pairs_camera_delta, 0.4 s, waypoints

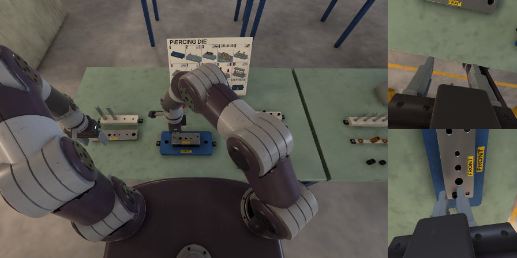R -78 14 866, 0 49 87, 9 87 -48, 17. L -380 48 740, 0 49 87, 100 -1 0, 63. Base. Head -1 61. Camera 1726, 0 -48 -88

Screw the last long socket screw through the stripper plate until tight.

R: position x=+92 y=-35 z=+0 rotation rx=+0.4 ry=-15.7 rz=-28.9 grip=+12 | L: position x=+1 y=+0 z=+0 rotation rx=+0.0 ry=-0.1 rz=+0.0 | base forward=+0 left=+0 turn_left=+0.0 | head pan=-0.1 tilt=+0.0
